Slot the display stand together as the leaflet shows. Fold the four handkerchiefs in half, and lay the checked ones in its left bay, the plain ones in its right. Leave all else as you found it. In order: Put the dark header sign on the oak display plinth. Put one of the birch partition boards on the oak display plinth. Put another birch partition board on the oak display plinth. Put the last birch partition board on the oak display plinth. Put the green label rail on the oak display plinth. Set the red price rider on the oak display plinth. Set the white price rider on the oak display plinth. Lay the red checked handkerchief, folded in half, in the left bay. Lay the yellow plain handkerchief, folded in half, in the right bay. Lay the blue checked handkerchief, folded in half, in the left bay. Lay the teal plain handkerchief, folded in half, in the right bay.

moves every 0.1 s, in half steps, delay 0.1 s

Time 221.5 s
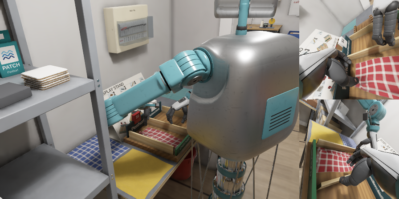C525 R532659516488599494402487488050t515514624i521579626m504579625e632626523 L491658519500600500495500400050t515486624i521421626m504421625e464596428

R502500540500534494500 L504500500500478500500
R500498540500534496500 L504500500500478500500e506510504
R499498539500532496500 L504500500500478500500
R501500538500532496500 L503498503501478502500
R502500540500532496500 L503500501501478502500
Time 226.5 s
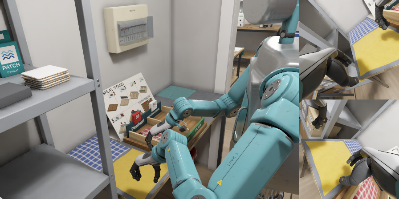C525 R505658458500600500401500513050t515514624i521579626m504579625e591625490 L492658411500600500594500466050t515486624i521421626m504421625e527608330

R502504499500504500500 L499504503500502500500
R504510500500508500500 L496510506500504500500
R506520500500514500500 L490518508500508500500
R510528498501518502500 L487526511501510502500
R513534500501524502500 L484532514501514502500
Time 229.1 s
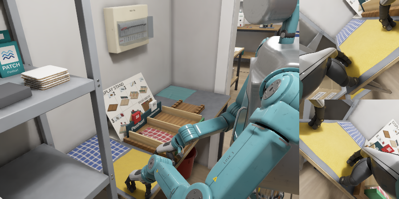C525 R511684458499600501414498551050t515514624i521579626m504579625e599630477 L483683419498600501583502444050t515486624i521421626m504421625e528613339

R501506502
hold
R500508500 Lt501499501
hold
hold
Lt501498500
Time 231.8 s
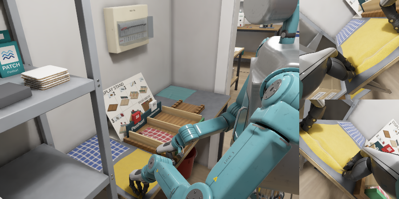C525 R511683457499600501414498551000t515532625i521547625m504549625e599630477 L483683419498600501583502444000t515466625i522452625m504452626e528613339

Rt500508499m500498500 Lt500490499
Rt500511499 L498506501t500492498i499503499m500502499
R499506503i500499500 Lt501488496i499506498m500504498
Rt501511497i499496499m500497498 Lt501488496
Rt501514496i499494498 Li499507497
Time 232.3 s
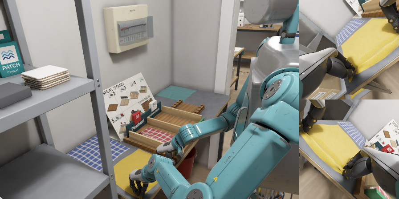C525 R511683457499600501414498551000t515535627i522549625m504548627e599630476 L483683419498600501583502444000t514465626i522452625m504453626e528613339

hold
Rt501514496m501496498
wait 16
R501504502 L499504498
R501502502 L499502498
R501498502 L497500499
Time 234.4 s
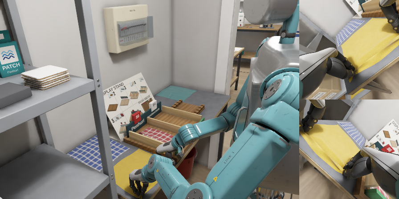C525 R511683457499600501414498551000t515535626i522548625m504548626e599630476 L483683419498600501583502444000t514464626i522451625m504453626e528613339

R501496502 L497496499
R499492503 L499492498
R500490500 L500490500
R500488500 L500488500
R500488500 L500488500
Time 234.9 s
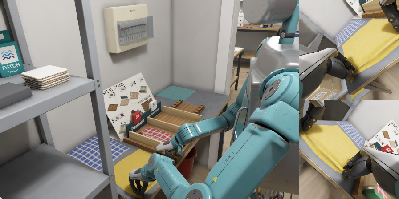C525 R511681458499600501414498551000t515536626i522548625m504548626e599630477 L483681419498600501583502444000t514464626i522451625m504453626e528613338

R500486500 L500486500
R500484500 L500484500
R500484500 L500482500
R500484500 L500484500
R500490500 L500490500
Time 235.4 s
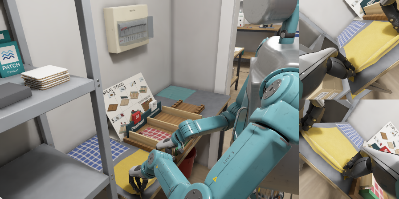C525 R511677458499600501414498551000t515536626i522548625m504548626e599630477 L483677419498600501583502444000t514464626i522451625m504453626e527611337

R500496500
hold
hold
R498496501 L498498501
R497492503 L499492503
R494486507500498500500 L497484503500498500500
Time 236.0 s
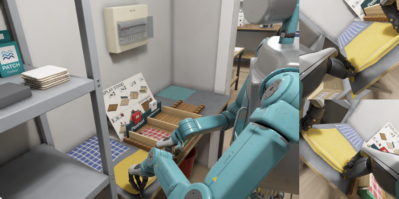C525 R510676458499600501414498551000t515536626i522548625m504548626e599630477 L483676419498600501583502445000t514464626i522451625m504453626e527611337

R493478509500496500500 L498478505
R489468511500496500500 L496470508499498498500
R486462514499496498500 L495464508499496498500
R483456517499494498500 L493458509
R483452517500494500500e478490521 L493454511499496498500
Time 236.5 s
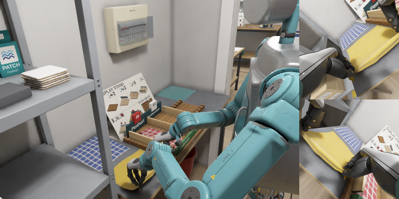C525 R508668461499600501412499548000t515536626i522548625m504548626e595629480 L482668421499600501585501447000t514464626i522451625m504453626e524609338

R483450517500494500500e473484531 L493450511499496498500
R483452517499494498500e469480537 L494452513499496498500
R481452518499494498500e469482531 L492452514500496500500
R482452520499494498500e472484523 L493454511500496500500
R481450518e472480528 L493452511499496498500
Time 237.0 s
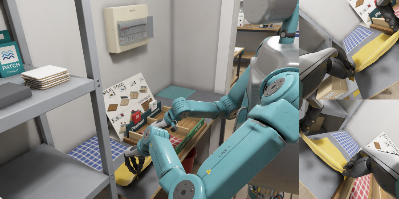C525 R503655465500600500410500543000t515536626i522548625m504548626e588625488 L480655424500600501586501450000t514464626i522451625m504453626e520606340

R481450518500494500500e468472535 L496452512499496498500
R480452520500492500500e472472534 L497452514498494501500
R480452520500488500500e473470536 L497452514498492501500
R480454520500488500500e472468540 L499452513500492500500
R479454518500488500500e474468533 L499452513500492500500
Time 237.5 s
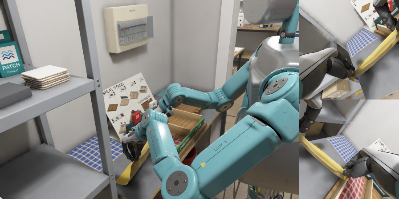C525 R498641471500600500407500536000t515536626i522548625m504548626e580617497 L479642428500600500589500455000t514464626i522451625m504453626e516603345

R479452518500486500500 L499454515500492500500
R478452521500486500500 L499452515500492500500
R479454523500486500500 L501452515500492500500e483480523
R478454521498488501500 L501454515500492500500
R478454521498488501500 L499454515500492500500
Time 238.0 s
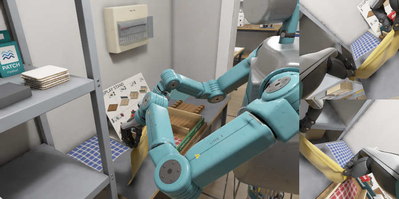C525 R492629476500600500403500524000t515536626i522548625m504548626e574609502 L479629431500600500592500461000t514464626i522451625m504453626e512598352

R479454518500486500500 L499452515499492498500
R480454520500486500500 L499452515499492498500
R478454521500488500500 L499454515500492500500
R479456518500488500500 L501456515500492500500
R482460515500490500500 L500460513500492500500
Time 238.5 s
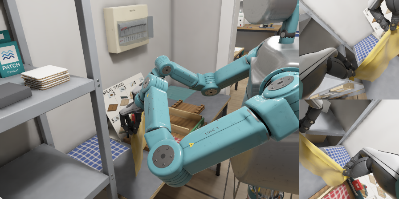C525 R486616481500600500401500512000t515536626i522548625m504548626e568601506 L479617435501600500595500469000t514464626i522451625m504453626e509594360

R484468514500492500500 L499468509500494500500
R487474511500492500500 L501474508500496500500
R492482507 L500482506
R496490506500498500500 L501490502500498500500
L500496500
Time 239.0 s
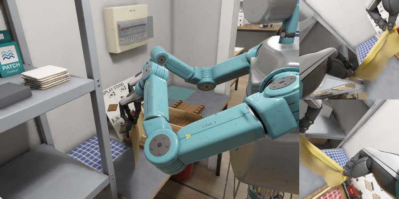C525 R483609484500600500400500505000t515536626i522548625m504548626e565596507 L479609438501600500596499473000t514464626i522451625m504453626e508591364

hold
hold
hold
hold
hold
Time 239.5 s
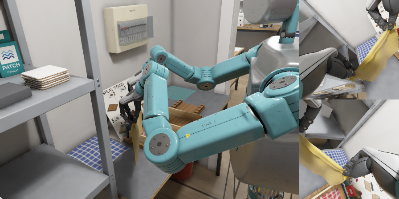C525 R483609485500600500400500505000t515536626i522548625m504548626e565596507 L479609438501600500596499473000t514464626i522451625m504453626e507591364

hold
hold
hold
hold
hold
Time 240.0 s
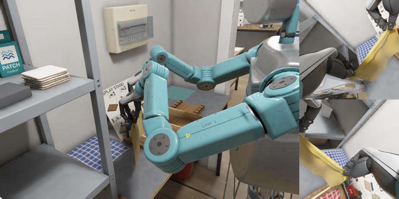C525 R483609485500600500400500505000t515536626i522548625m504548626e565596507 L479609438501600500596499473000t514464626i522451625m504453626e507591364

hold
hold
B499496502
B497490506
B494484511
B492479515
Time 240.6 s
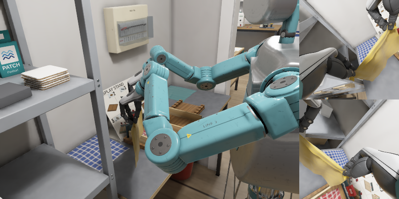C525 R483609485500600500400500504000t515536626i522548625m504548626e566596509 L481609438501600500597499474000t514464626i522451625m504453626e511591365

B491473518
B489467522
B487461526
B486457529
B485452532
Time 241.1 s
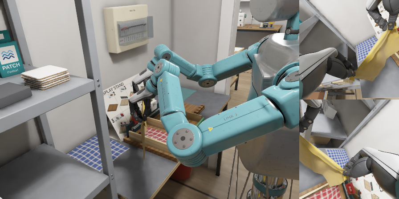C525 R490609489500600500400500495000t515536626i522548625m504548626e571596521 L491609442501600501598499483000t514464626i522451625m504453626e529591373

B483448534
L499500503498500501500 B482445537
B481442539
B480438541
B480436543
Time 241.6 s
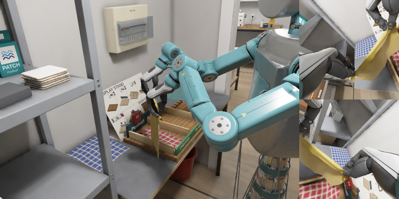C525 R500609497500600500402500481000t515536626i522548625m504548626e575596541 L508609451500600500600500497000t514464626i522451625m504453626e556591388

B480435544
B479434544
B479433545
B479433545
B479434544
